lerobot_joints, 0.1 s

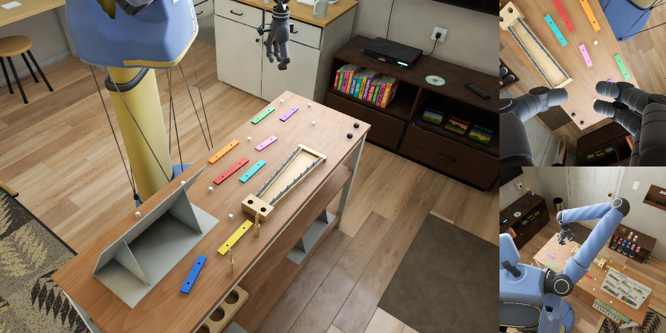R joints 129 35 -126 132 -62 15 65, 569 -166 405, 0 0 -100, -44 90 -1, 37, tips 0 -32 159, 15 27 160, -15 27 160. Torso joints 863. Base. Camera 701 -1465 1131, -13 71 -70, 98 18 1
{"j1.pos": 128.8, "j2.pos": 35.3, "j3.pos": -125.8, "j4.pos": 132.5, "j5.pos": -61.7, "j6.pos": 15.2, "j7.pos": 64.7, "grip.pos": 24, "thumb_x.pos": 0.0, "thumb_y.pos": -32.1, "thumb_z.pos": 158.6, "index_x.pos": 15.2, "index_y.pos": 27.0, "index_z.pos": 159.9, "middle_x.pos": -15.2, "middle_y.pos": 27.0, "middle_z.pos": 159.9, "t1.pos": 862.7, "forward.pos": 0.0, "left.pos": 0.0, "turn_left.pos": 0.0}

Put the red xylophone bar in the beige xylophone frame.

{"j1.pos": 125.3, "j2.pos": 38.1, "j3.pos": -125.6, "j4.pos": 134.7, "j5.pos": -63.5, "j6.pos": 10.8, "j7.pos": 60.6, "grip.pos": 24, "thumb_x.pos": 0.0, "thumb_y.pos": -36.1, "thumb_z.pos": 162.6, "index_x.pos": 15.2, "index_y.pos": 25.0, "index_z.pos": 159.9, "middle_x.pos": -15.2, "middle_y.pos": 25.0, "middle_z.pos": 159.9, "t1.pos": 861.8, "forward.pos": 0.0, "left.pos": 0.1, "turn_left.pos": 0.0}
